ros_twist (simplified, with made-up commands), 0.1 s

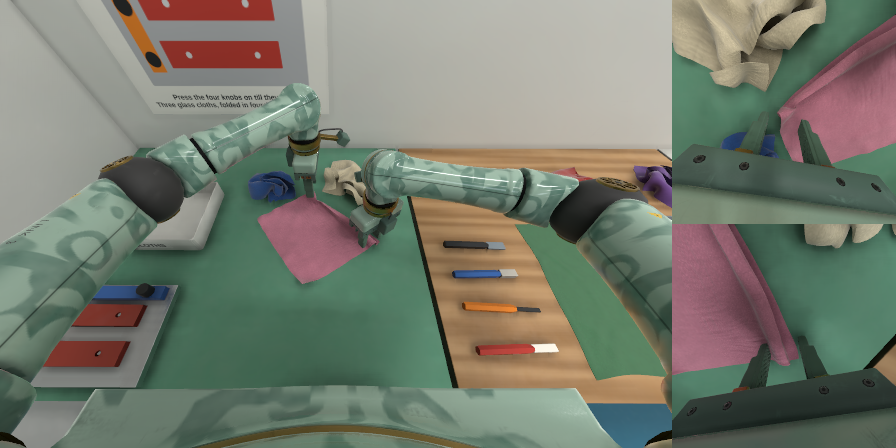R 461 -85 813, -2 2 -100, 59 -81 -3, 39. L 594 66 859, 0 -1 -100, -100 4 0, 42. Base. Head 0 55. Camera 167 0 1291, 57 0 -82, 0 -100 0

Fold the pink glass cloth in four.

right_twist: {linear: {x: 0.000, y: 0.000, z: 0.000}, angular: {x: 0.00, y: 0.00, z: 0.00}}
right_gripper: {position: 0.036}
left_twist: {linear: {x: 0.000, y: 0.000, z: 0.000}, angular: {x: 0.00, y: 0.00, z: 0.00}}
left_gripper: {position: 0.042}
cmd_vel: {linear: {x: 0.000, y: 0.000}, angular: {z: 0.00}}
head: {pan: 0.00, tilt: 0.00}
